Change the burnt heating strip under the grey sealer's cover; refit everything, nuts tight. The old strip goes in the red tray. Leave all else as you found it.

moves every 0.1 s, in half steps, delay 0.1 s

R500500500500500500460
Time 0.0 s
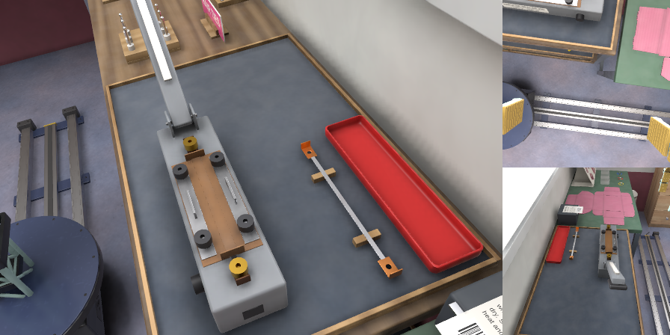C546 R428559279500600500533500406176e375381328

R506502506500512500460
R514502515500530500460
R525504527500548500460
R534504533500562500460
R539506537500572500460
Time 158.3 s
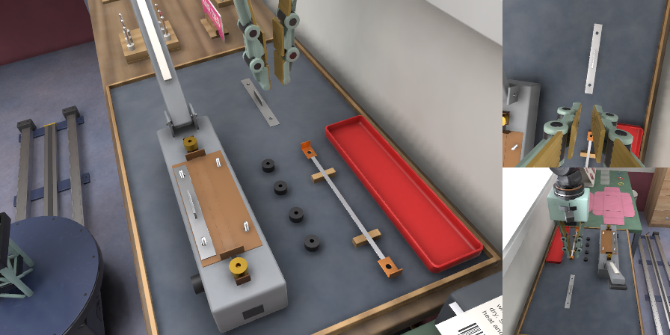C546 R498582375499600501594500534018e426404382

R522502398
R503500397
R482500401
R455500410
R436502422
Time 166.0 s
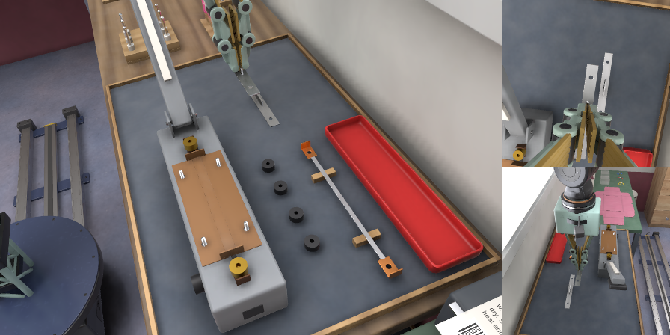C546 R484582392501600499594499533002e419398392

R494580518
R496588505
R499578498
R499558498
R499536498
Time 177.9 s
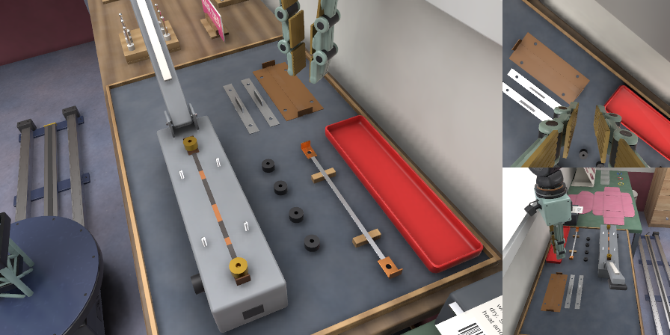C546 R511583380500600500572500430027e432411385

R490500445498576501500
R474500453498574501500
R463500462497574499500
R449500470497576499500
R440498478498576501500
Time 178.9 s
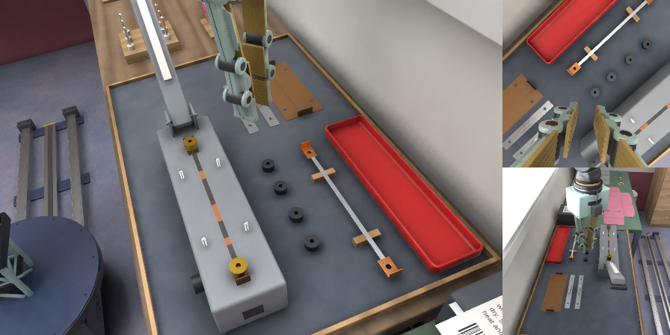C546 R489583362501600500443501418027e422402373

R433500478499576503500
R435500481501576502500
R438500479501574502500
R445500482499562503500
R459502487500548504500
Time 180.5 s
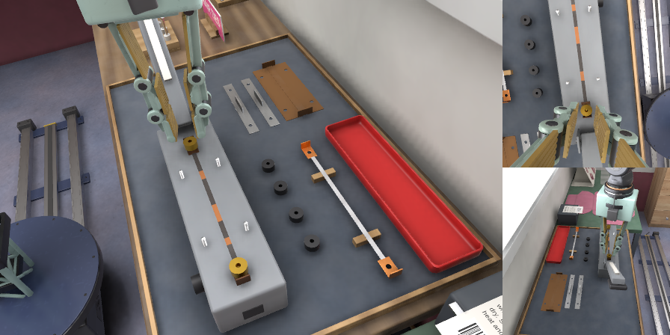C546 R467585356500600500400500492027e414395367

R500522500
R500528500
R500522500
R500512500
hold
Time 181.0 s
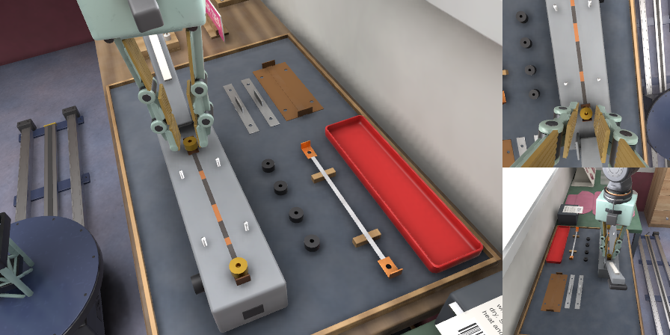C546 R467589356500600500400500492027e417398366

hold
hold
hold
R500500500500500500473
hold
hold
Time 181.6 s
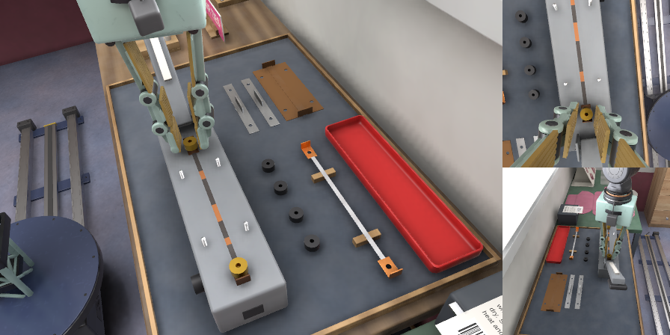C546 R467590356500600500400500492027e417398366

hold
hold
hold
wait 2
R500502500499466498500
R500502500499432498500
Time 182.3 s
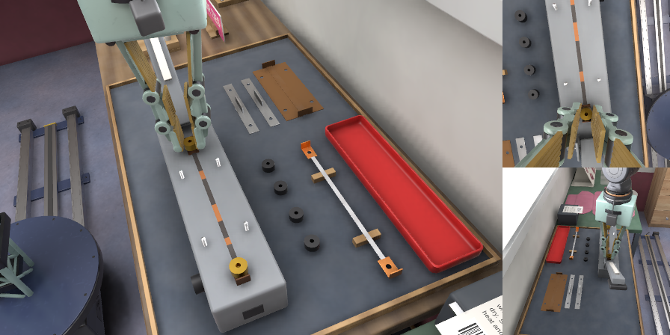C546 R467590356499600500400500492018e417398366

R500502500499418498500
R500502500500418500500
R500502500501416502500
R500502500498416501500
R500502500496416498500
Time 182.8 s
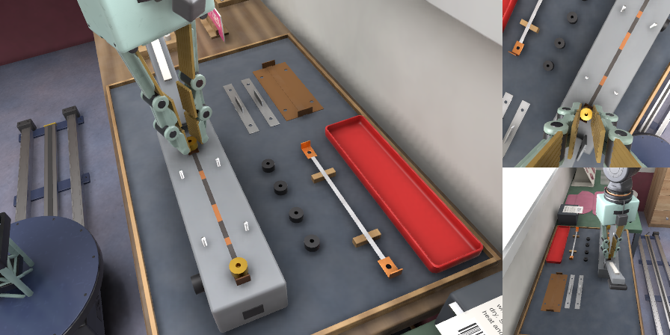C546 R467589355500600502428501430018e417398365

R500502500497416499500
R500502500501416502500
R501502502498416501500
R500502500499418498500
R500502500500418500500
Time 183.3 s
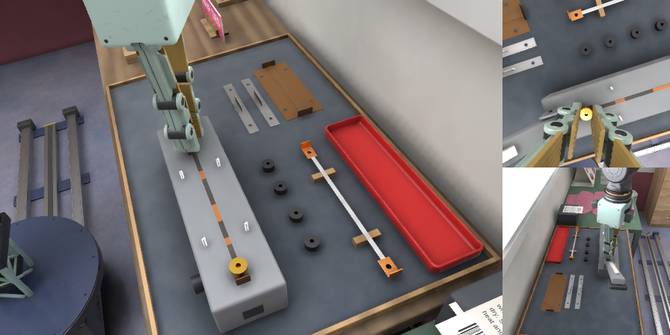C546 R467589355500600500497500400018e417398366

R500502500500418500500
R500502500500416500500
R500502500500418500500
R500502500500418500500
R500502500500418500500
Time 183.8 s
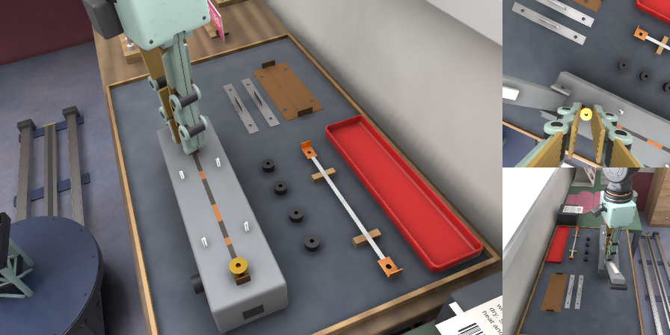C546 R467589355500600500567500426018e417398366

R500502500500418500500
R500502500500418500500
R500502500500418500500
R500502500499418498500
R500502500500416500500
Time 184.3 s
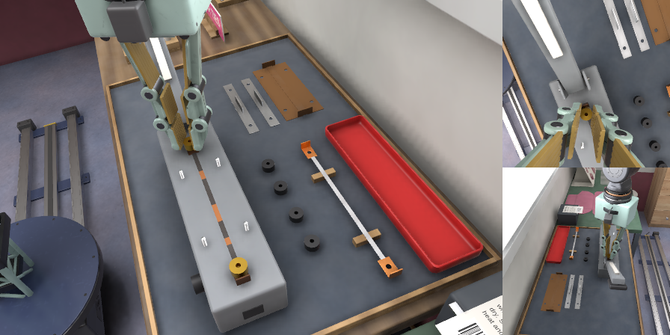C546 R467589355500600500600500492018e417398366

R500502500500418500500
R500502500500418500500
R500502500499418498500
R500502500500418500500
R500502500500418500500
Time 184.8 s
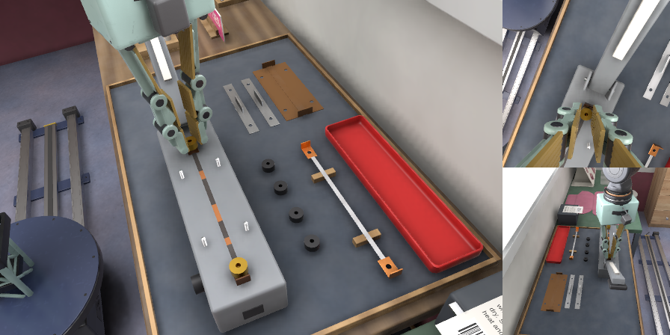C546 R467589355500600500577500563018e417398366

R500502500500436500510
R500502500500470500500
hold
R500502500500500500500
R500500500500518500500
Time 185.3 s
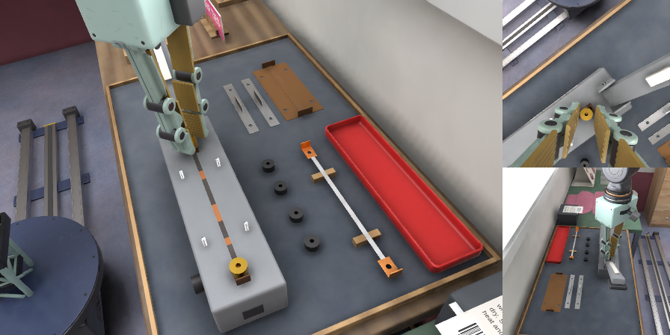C546 R467589355500600500542500591027e417398366

R500500500500550500500
R501498502500576500500
R503500501500584500500
R500500500500582500500
R499500498500582500500
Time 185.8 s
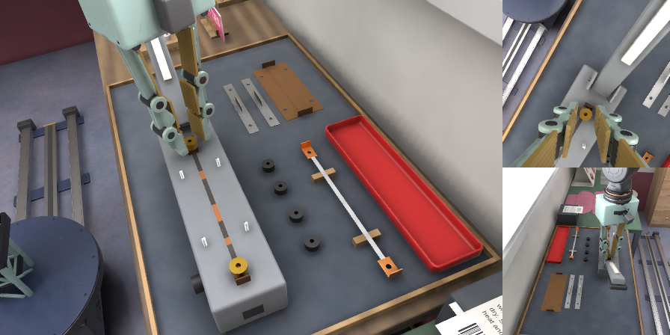C546 R467589356500600500579500562028e417398366

R500498500500582500500
R500498500500580500500
R500500500500580500500
R500502500500582500500
R500500500500582500500
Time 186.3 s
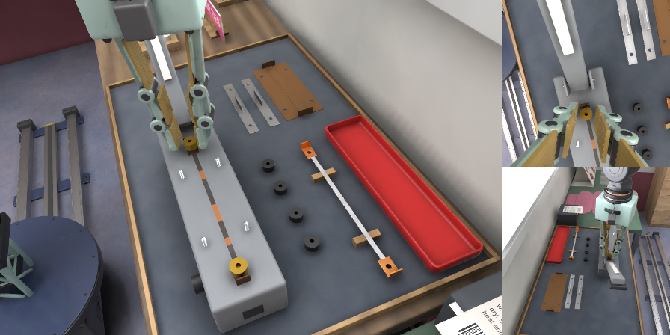C546 R467589355500600500600500491028e417398366

R500500500500582500500
R500500500500582500500
R500502500500582500500
R500500500500580500500
R500500500500580500500
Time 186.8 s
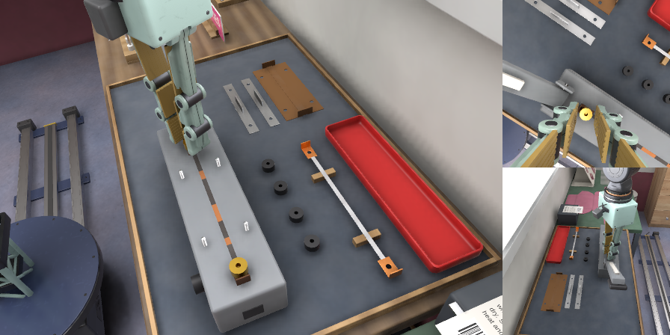C546 R467589355500600500566500425028e417398366

R500500500500582500500
R500500500500582500500
R500500500500580500500
R500500500500580500500
R500500500500582500500
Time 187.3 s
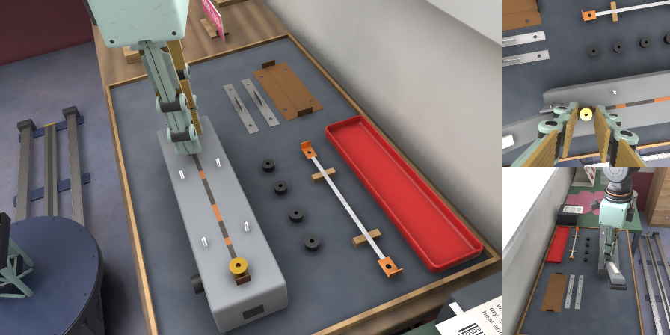C546 R467589355500600500497500400028e417398366

R500500500500582500500
R500500500500582500500
R500500500500582500500
R500500500500580500500
R500500500500580500500
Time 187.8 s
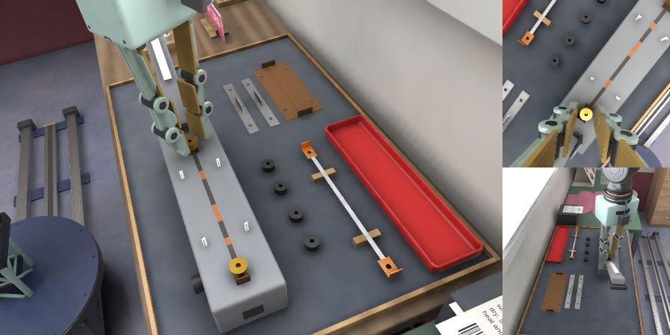C546 R467589355500600500429500430028e417398366

R500500500500582500500
R500500500502582499500
R500500500502582499500
R500500500500582500500
R501500502500580500500
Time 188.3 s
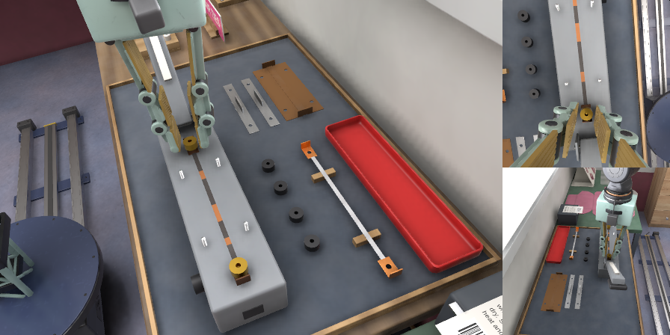C546 R467589355500600500400500497028e417398366

R500500500500580500500
R500500500500582500500
R500500500500582500500
R500502500500580500500
R500502500500580500500
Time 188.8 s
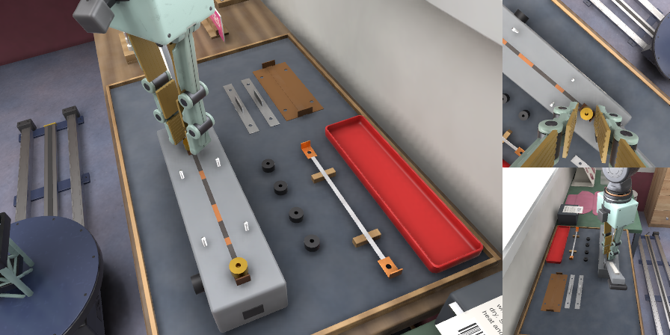C546 R467589356500600500425500567028e417398366

R500502500500574500500
R500502500500546500500
R500502500
hold
hold
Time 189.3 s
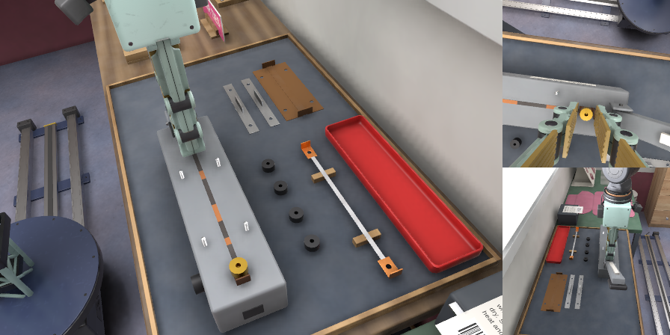C546 R467590355500600500467500594028e417398366

R500500500500500500472
hold
hold
hold
hold
hold
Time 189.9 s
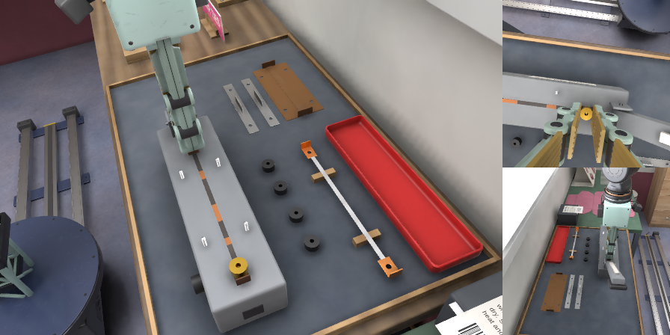C546 R467589355500600500467500594018e417398366

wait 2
R500502500500466500500
R500502500500432500500
R500502500500418500500
R500502500500418500500
R500502500500418500500
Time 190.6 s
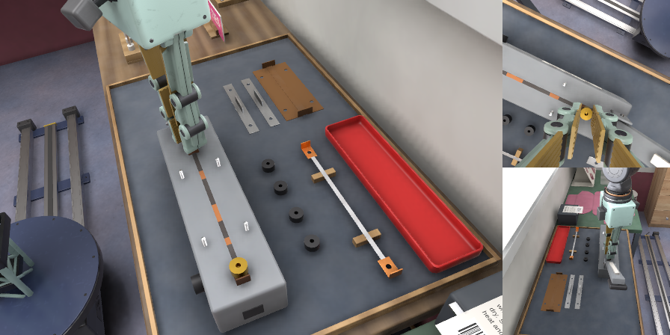C546 R467589356500600500433500575018e417398366

R500502500500416500500
R500502500500416500500
R500502500500418500500
R500502500500418500500
R500502500500416500500
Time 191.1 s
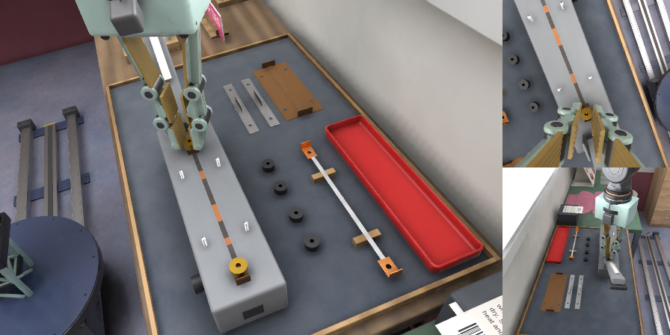C546 R467589356500600500400500509018e417398366

R500502500500416500500
R500502500500418500500
R502502499500418500500
R502502499500416500500
R502502499500416500500
